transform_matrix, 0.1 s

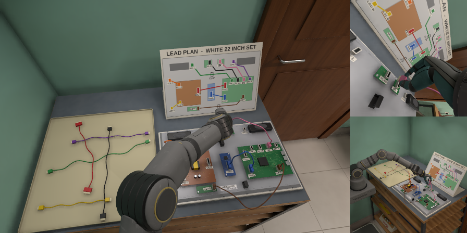R 611 -339 933, 5 -35 -93, 98 -16 12, 6, tips 14 26 104, 13 51 105, 6 38 52. Base. Camera 188 -98 1601, 58 -7 -81, -12 -99 0
matrix: 0.190 0.980 0.054 0.611 0.922 -0.159 -0.353 -0.339 -0.338 0.117 -0.934 0.933; gripper: 0.006; thumb: 0.014 0.026 0.104; index: 0.013 0.051 0.105; middle: 0.006 0.038 0.052
base: 0.000 0.000 0.000

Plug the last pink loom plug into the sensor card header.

matrix: 0.087 0.996 0.019 0.616 0.855 -0.065 -0.515 -0.354 -0.512 0.061 -0.857 0.936; gripper: 0.000; thumb: 0.014 0.035 0.101; index: 0.014 0.041 0.102
